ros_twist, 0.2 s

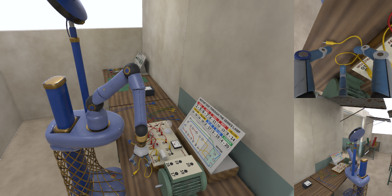R 368 -195 71, -1 0 -100, 90 44 -1, 63, tips 0 -40 143, 34 20 142, -34 20 142. Base. Camera 422 -904 909, -3 88 -48, 100 3 1

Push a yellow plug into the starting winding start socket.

twist: {linear: {x: -0.033, y: -0.031, z: -0.012}, angular: {x: 0.00, y: 0.00, z: -0.82}}
gripper: {position: 0.043}
thumb: {thumb_x: 0.000, thumb_y: 0.036, thumb_z: -0.028}
index: {index_x: -0.030, index_y: -0.016, index_z: -0.018}
middle: {middle_x: 0.032, middle_y: -0.019, middle_z: -0.015}
cmd_vel: {linear: {x: 0.000, y: 0.000}, angular: {z: 0.00}}
